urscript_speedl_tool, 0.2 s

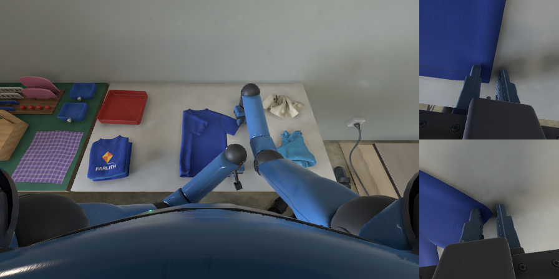R 170 769 514, 0 100 1, 97 0 26, 22. L 90 769 232, 0 100 1, 100 0 -1, 24. Base. Camera 784, 0 88 47, 100 0 0

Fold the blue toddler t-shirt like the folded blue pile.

speedl(in_tool([0.001, -0.014, 0.000, -0.02, -0.04, 0.00]), a=5) # right
rq_move(225) # right
speedl(in_tool([0.000, -0.014, 0.000, 0.00, 0.00, 0.00]), a=5) # left
rq_move(225) # left
set_base([0.000, 0.000, 0.00])
